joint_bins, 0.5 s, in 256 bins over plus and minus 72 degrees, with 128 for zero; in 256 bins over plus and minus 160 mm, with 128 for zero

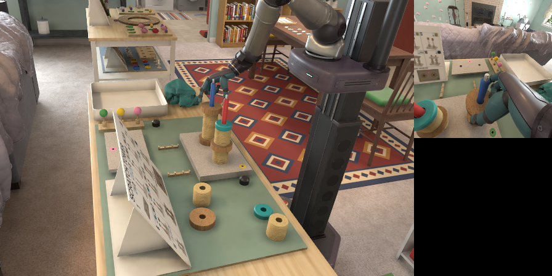R joints -23 67 -46 133 -29 -66 86, 452 -69 218, 25 39 -89, 85 -53 1, 54, tips 15 -1 125, 15 93 126, 7 43 70, -10 40 62, -21 40 56. Torso joints 859. Base. Camera 881 1063 773, -30 -81 -51, -95 31 8

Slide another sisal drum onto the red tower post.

109 85 98 134 85 155 147 106 128 132 128 128 124 128 128 128 127 128 128 127 128 128 127 128 128 128 128
